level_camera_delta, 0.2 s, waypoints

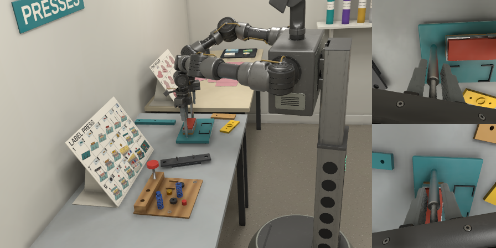R -50 837 2060, 0 100 0, 100 0 9, 23. L -85 837 1863, 0 100 0, 43 0 90, 23. Base. Camera 1759, -4 43 90, 100 9 0

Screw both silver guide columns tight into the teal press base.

R501500499500497500500 L500499499500498500500 B500500500
